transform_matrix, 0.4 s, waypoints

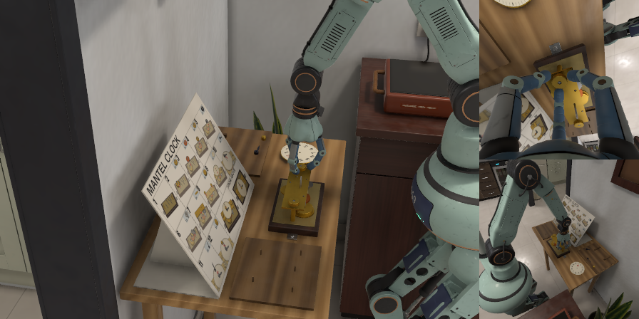R 357 -71 886, 1 0 -100, -43 90 0, 31, tips 0 -23 146, 20 12 146, -21 12 147. Base. Camera 597 1303 1816, -5 -83 -55, -100 6 0
matrix: -0.902 -0.432 0.007 0.357 -0.432 0.902 0.001 -0.071 -0.006 -0.002 -1.000 0.886; gripper: 0.031; thumb: 0.000 -0.023 0.146; index: 0.020 0.012 0.146; middle: -0.021 0.012 0.147
base: 0.000 0.000 0.000

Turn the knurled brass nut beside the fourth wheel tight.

matrix: -0.474 -0.881 0.010 0.357 -0.881 0.474 0.004 -0.071 -0.008 -0.007 -1.000 0.887; gripper: 0.018; thumb: 0.000 -0.016 0.146; index: 0.015 0.009 0.146; middle: -0.015 0.009 0.146
